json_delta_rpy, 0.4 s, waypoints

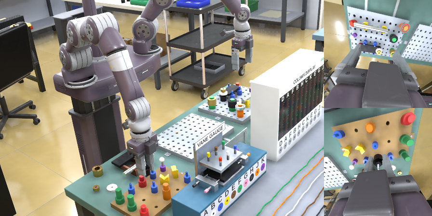R 481 -286 106, 0 0 -100, 0 -100 0, 27. L 403 423 216, 0 0 -100, 0 -100 0, 94. Base. Camera 1320 -1019 892, -63 63 -46, 74 67 -10

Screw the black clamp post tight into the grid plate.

{"right": {"position": {"x": -70.9, "y": 146.7, "z": 18.8}, "rotation": {"roll": -0.1, "pitch": 0.2, "yaw": 0.0}, "grip": 0.01}, "left": {"position": {"x": 0.1, "y": 0.5, "z": -0.2}, "rotation": {"roll": 0.0, "pitch": -0.1, "yaw": 0.0}}, "base": {"forward": 0.0, "left": 0.1, "turn_left": 0.0}}
